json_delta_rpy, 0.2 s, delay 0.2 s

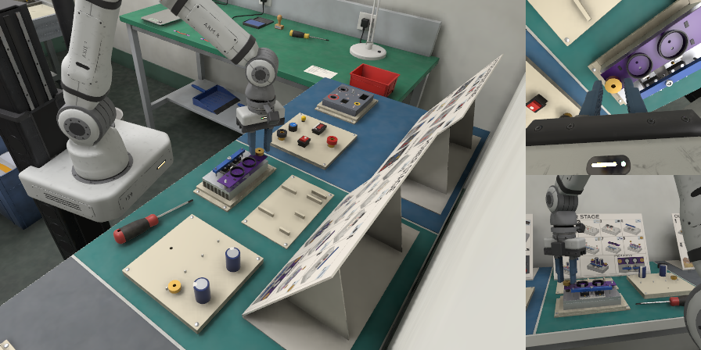R 487 133 80, -1 0 -100, -69 -72 0, 31. Camera 790 -610 671, -28 71 -65, 92 39 3

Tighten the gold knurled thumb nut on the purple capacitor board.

{"arm": {"position": {"x": -0.3, "y": 0.0, "z": -0.2}, "rotation": {"roll": 0.3, "pitch": 0.4, "yaw": 24.2}}}
